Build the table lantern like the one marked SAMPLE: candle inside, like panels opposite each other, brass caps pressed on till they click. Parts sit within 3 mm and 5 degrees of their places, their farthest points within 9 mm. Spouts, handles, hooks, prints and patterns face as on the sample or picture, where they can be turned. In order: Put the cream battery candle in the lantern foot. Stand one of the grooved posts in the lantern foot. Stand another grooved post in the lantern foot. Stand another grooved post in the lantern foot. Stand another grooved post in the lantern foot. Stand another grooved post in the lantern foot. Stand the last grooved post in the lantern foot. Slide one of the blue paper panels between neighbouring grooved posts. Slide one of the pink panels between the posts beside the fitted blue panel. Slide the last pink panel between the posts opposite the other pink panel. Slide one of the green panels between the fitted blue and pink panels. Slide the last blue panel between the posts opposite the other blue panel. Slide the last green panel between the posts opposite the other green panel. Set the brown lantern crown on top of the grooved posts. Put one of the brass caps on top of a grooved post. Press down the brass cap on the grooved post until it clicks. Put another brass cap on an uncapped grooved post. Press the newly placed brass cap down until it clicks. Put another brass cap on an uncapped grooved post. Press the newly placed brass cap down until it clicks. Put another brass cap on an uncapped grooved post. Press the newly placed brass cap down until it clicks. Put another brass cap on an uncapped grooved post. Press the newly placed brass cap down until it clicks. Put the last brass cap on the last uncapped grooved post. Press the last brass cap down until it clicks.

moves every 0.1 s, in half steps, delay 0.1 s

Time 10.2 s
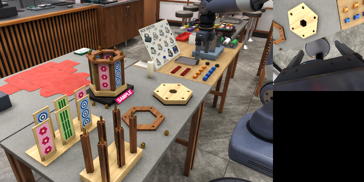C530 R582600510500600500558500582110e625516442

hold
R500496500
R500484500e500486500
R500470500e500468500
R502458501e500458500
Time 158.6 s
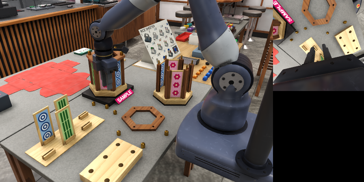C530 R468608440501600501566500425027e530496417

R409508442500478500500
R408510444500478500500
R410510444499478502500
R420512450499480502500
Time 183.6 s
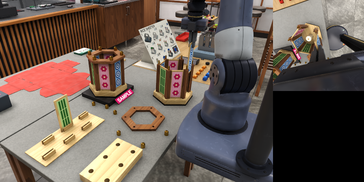C530 R566587501501600501588500452003e573486427

R500578500500502500500
R500576500
R500576500
R500568500
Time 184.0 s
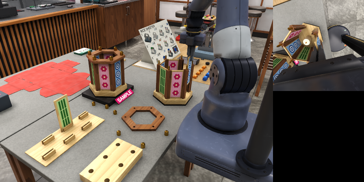C530 R566604502501600501587500451003e572490436

R499562497
R499546497
R500532500
R500518500
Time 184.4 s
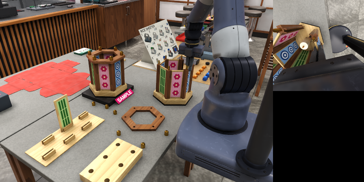C530 R566616502501600501587500451003e571494445

R500510500
R501506498
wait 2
R500502500
R500500500500500500514
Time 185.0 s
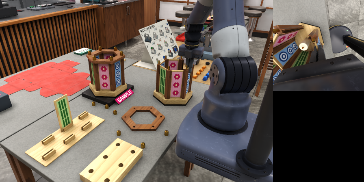C530 R566617502501600501587500451003e571495446

hold
hold
R501498498
hold
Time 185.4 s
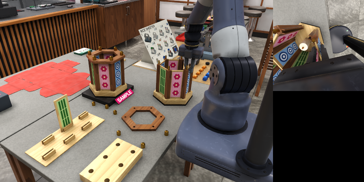C530 R566617502501600501587500451017e571495446

hold
hold
R500484500
R498464499
R495440496
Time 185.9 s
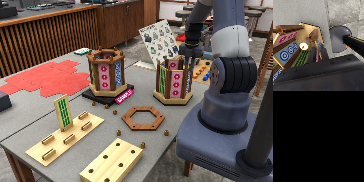C530 R566615502501600501587500451017e571494445

R489426494500500500510
R471440487
R449464476
R426484465
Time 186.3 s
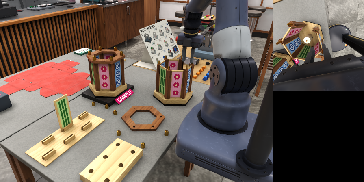C530 R561602500501600502587500451027e571490436

R411496460499502502500
R404502455
R404504455
R403504457500500500500
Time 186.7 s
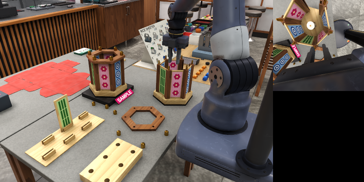C530 R542601490500600501587500450027e565488430

R403506457
R403508457
R403508457499502502500
R404508455
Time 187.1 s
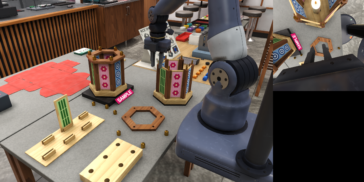C530 R521603481501600501587500450027e558488428

R404510455
R403510457
R401508456
R405508457
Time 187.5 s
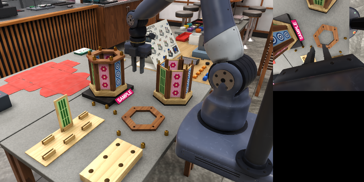C530 R499605471500600501586500450027e548491427

R403508457
R403508457500502500500
R405508457
R405508457
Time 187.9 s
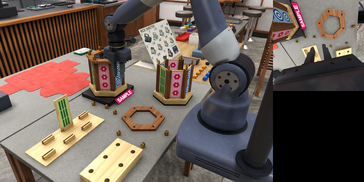C530 R478607462501600501586500449027e536495426

R404508455
R408508456
R407508458
R403508457
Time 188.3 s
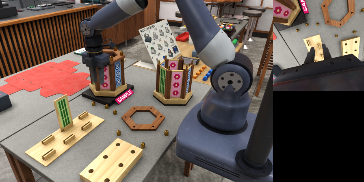C530 R457609452501600501586500449027e523502424

R405508457499502502500
R407508458
R409508459
R422510464
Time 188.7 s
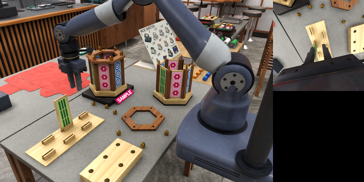C530 R436611442501600501585500448027e510513421

R435514469
R460514481
R482514491
R494510498
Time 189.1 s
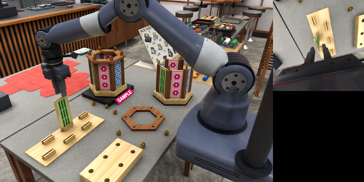C530 R423614437501600501585500448027e501525418

R498506499
hold
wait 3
R504498501
R506498502
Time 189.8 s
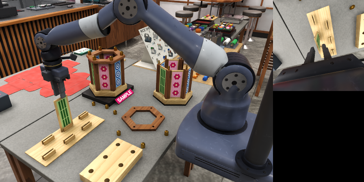C530 R423615436500600501585500448027e500526418

hold
hold
hold
R504510501
R504522501
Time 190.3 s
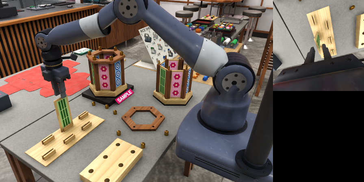C530 R423615436500600501585500448027e500526418

R504534501
R504538501
R504528501499502502500
R504516500
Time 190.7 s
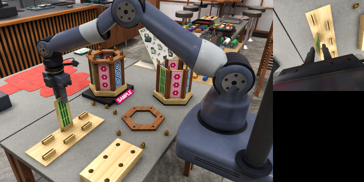C530 R423623437500600501585500448027e498529419

hold
hold
R502498501
R502498501502500501472
hold
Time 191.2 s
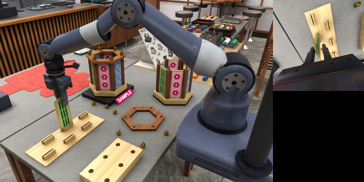C530 R423624437500600500585501447027e498529419

hold
hold
hold
hold
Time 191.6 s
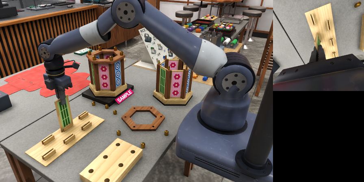C530 R423624437499600501585501447004e498529418

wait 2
R502482501
R504462501500498500500
R511434506500496500500
R523416513500492500500
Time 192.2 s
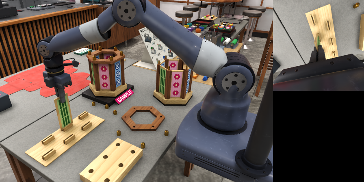C530 R423621437499600501585501448003e499527418

R549416527498486499500
R574434541498482499500
R590450551500480500500
R593460553500480500500
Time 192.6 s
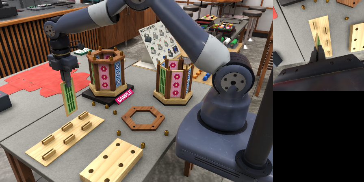C530 R433605442499600501590501456003e509515420

R595464553501480498500
R593464553501480498500
R595462553500480500500
R593464553500482500500
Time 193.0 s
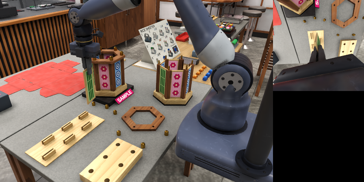C530 R453597454499600501596501471003e523502423

R595464553501482498500
R593464553501480498500
R595462553500480500500
R593464553500480500500
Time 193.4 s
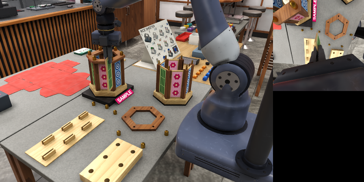C530 R473589466499600501599501485003e538494424

R595464555501480498500
R593464553501482498500
R593464553501480498500
R593464553501480498500
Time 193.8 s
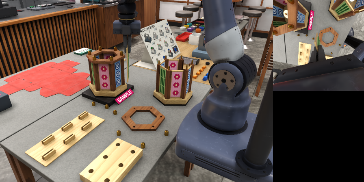C530 R493581477499600501600501499003e550489424

R593464553500480500500
R593464555500480500500
R592468552501480498500
R593470555501480498500
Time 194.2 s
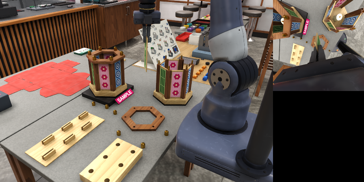C530 R513574489499600501599501515003e559487423

R596476556501480498500
R596482556501482498500
R596490556500482500500
R598496557500480500500
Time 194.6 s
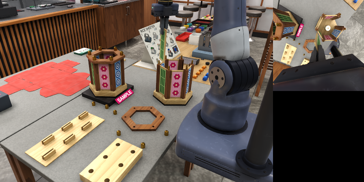C530 R533568501499600501596500529003e565486426

R598500557501480498500
R596500556501480498500
R587500548501482498500
R574500541501484498500
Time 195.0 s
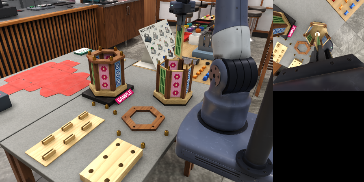C530 R555568514499600501590500543003e570488433

R548508527500490500500
R523516513500496500500
R507514503
R500508500
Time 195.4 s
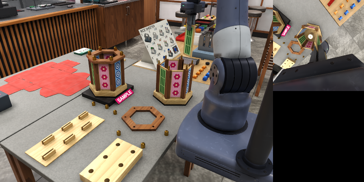C530 R566570520499600500587500550003e573491438

hold
hold
hold
R501500498
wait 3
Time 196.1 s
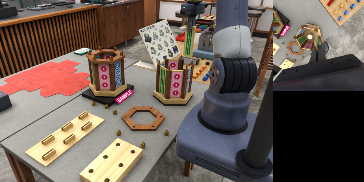C530 R566571520500600501587500550003e573491438

hold
hold
hold
R497500497
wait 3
R499508497502498501500
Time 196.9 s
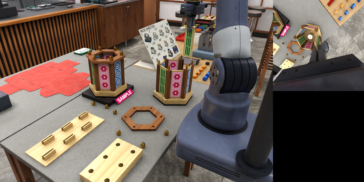C530 R566571520500600501587500550003e572491438

R498520495
R500524496502500501500
R499524497
R500518500
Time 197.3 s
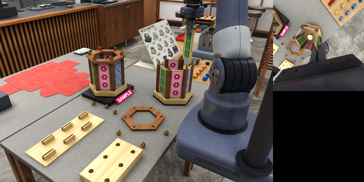C530 R565575519499600502586500550003e572491438

R500516500
R501512498
R501508498
R501510498
hold
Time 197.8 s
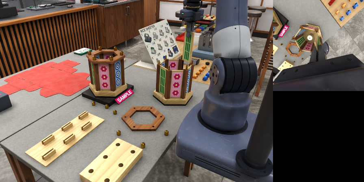C530 R565578520499600502586500550003e572491439

hold
R501504498
R501498498
R501492498
R501486498
R500490500501500498500
R500496500
hold
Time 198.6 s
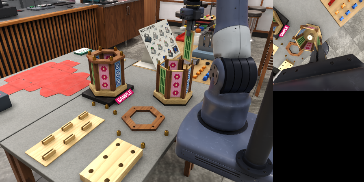C530 R565576519500600502587499550003e572491438

hold
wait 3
R503504499
R503508499501500503500
R503510499
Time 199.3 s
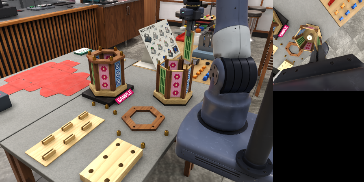C530 R566577520500600502586499550003e572491439

R503510499
R500508500
R500506500
hold
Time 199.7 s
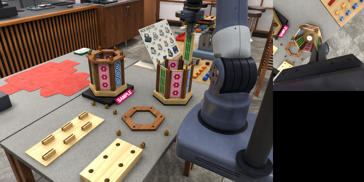C530 R566579520499600503586500550003e573491439

hold
hold
R501512498
R499528497
R498550499
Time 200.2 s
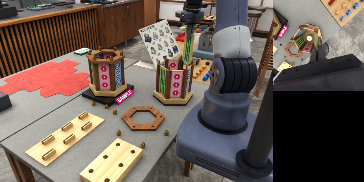C530 R566581520499600503586500550003e573491439

R500568500
R500576500
R500576500500500500500
R499578497
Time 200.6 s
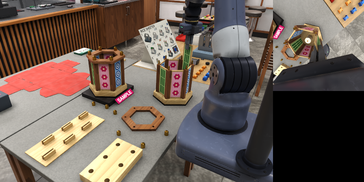C530 R566595520499600502586500550003e572494445

R499576497
R500568500
R500562500
R501544498
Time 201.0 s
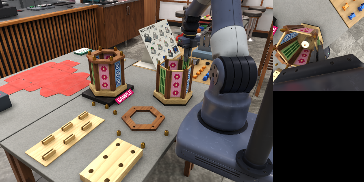C530 R566612520499600502586500550003e571499453

R501530498
R501518498
R499512497
hold
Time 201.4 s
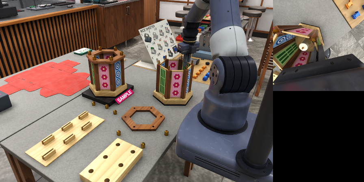C530 R566618520499600502586500550003e571502457

hold
hold
R500502500500500500514
hold
hold
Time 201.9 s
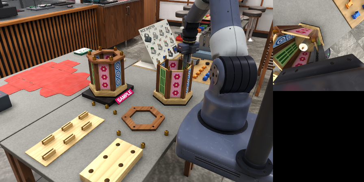C530 R565618520499600502586500550009e571502457

hold
R501498498
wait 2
R501482498
R499462497
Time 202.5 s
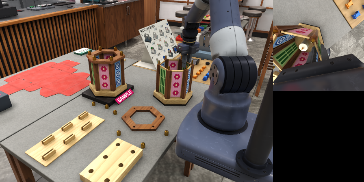C530 R566618520499600502586500550017e571502457

R498436493
R495422485500498500540
R487436467
R478460445
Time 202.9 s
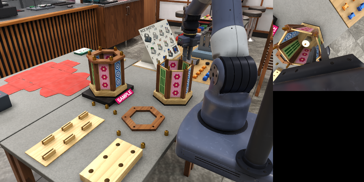C530 R565606518499600502586500551018e571497450

R468482421498500499500
R456494406
R446500405
R441502407
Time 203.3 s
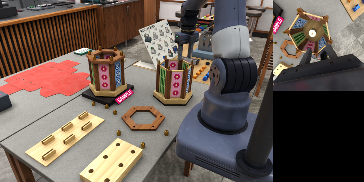C530 R558601503499600502586499551054e569490436

R440510415
R439522425498498499500
R439542434
R439562440
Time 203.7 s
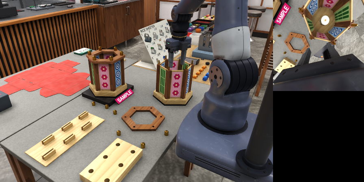C530 R545603485500600502586499551057e566487426

R439572447
R441574452499498502500
R450576462
R460578470
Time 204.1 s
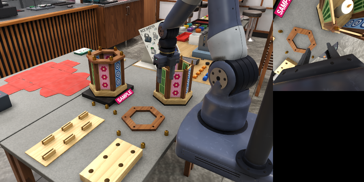C530 R532618473500600501585499552057e557490431

R471588480
R482598487
R488594491
R491578495500498500500
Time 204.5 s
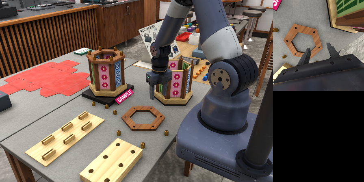C530 R525638468500600501585500552057e543500443

R495554496
R499532497
R501518498
R500508500
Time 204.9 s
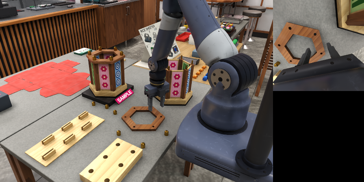C530 R524651467500600501585499553057e535510452

R500502500
hold
hold
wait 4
R502508501
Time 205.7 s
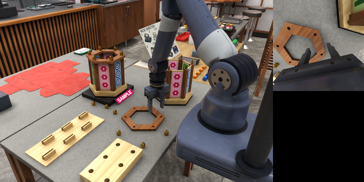C530 R523652467500600501585499553057e534511452

R504516501499502502500
R502524501
R502526501
R500520500
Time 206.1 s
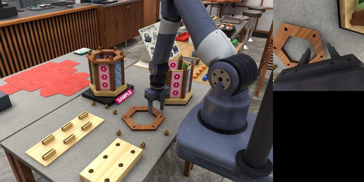C530 R524656467499600501585500552057e533513455

R500512500
hold
hold
R502498501500500500460
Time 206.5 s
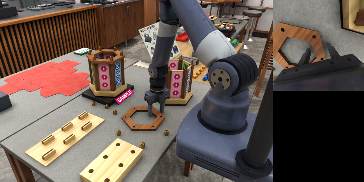C530 R524658467499600501585500552057e532516456

R502498501498500499460
R502500501500500500460
R501500498500500500460
R501500498500500500461
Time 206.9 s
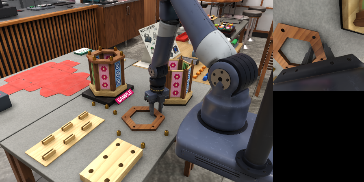C530 R524659467499600500585500552034e532516457

hold
R503498499
hold
hold
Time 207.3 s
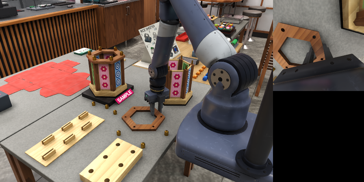C530 R524658467500600500585500552032e532516457

hold
R500484500
R502464501
R503436503
R504410506
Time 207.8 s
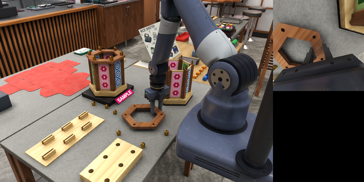C530 R524653467500600500585500552032e534513455

R505398504
R507396505
R509396510
R515398516
